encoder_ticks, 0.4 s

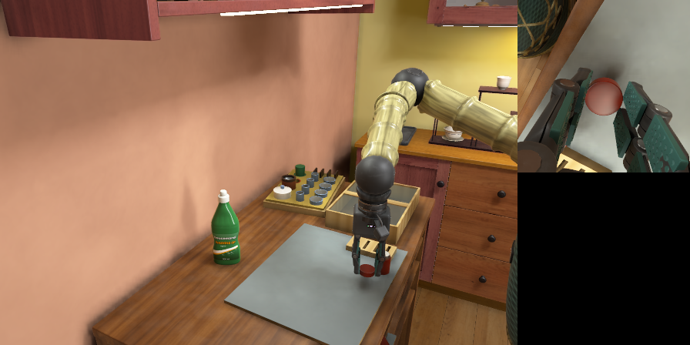R joints 108 20 78 125 101 76 -8, 484 96 818, -1 0 -100, 94 34 -1, 35. Torso joints 463. Camera 224 939 1408, 52 -77 -38, -83 -55 -2
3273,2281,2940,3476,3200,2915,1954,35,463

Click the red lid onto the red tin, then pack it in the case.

3311,2333,2967,3508,3250,2939,1933,26,463
